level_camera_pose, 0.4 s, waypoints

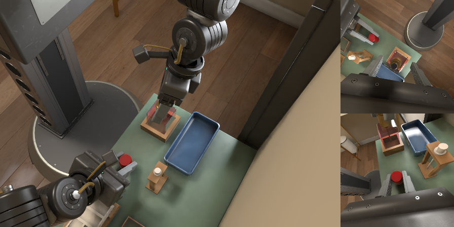R -66 716 254, 46 66 59, 79 0 -61, 28. L 12 636 363, -29 95 -12, 18 18 97, 76. Camera 1597, 4 88 47, 100 -5 0
R484679313546566559579500439028 L503659341471595488518518597076

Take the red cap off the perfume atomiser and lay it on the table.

R483679313546566559579500439017 L503659340485599496545511589076
